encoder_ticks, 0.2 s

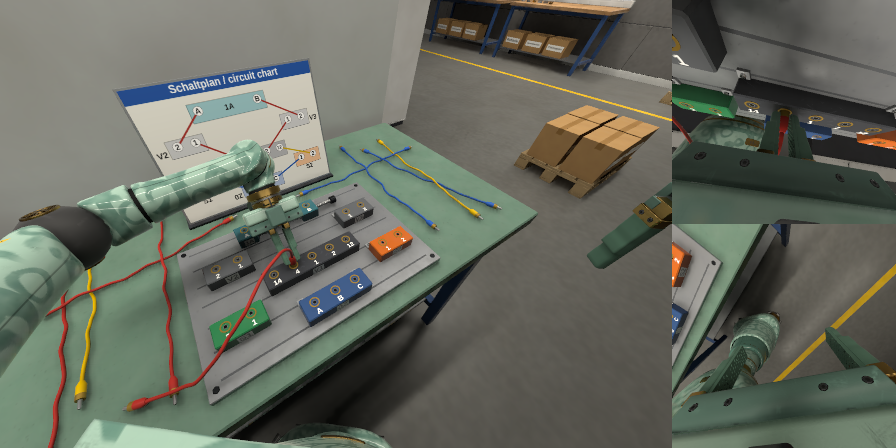R joints 158 75 -131 126 153 -120 88, 341 -349 260, 0 0 -100, 0 -100 0, 110. L joints 73 35 -74 81 150 -116 -59, 432 138 65, -52 -41 -75, 62 -79 0, 13. Torso joints 341. Base. Head 6 47. Camera 142 8 496, 67 7 -73, 11 -99 0
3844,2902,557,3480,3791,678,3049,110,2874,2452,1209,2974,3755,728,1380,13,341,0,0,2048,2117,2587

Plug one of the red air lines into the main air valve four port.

3846,2902,557,3479,3793,676,3050,110,2877,2456,1209,2988,3745,734,1388,0,340,0,0,2048,2117,2587
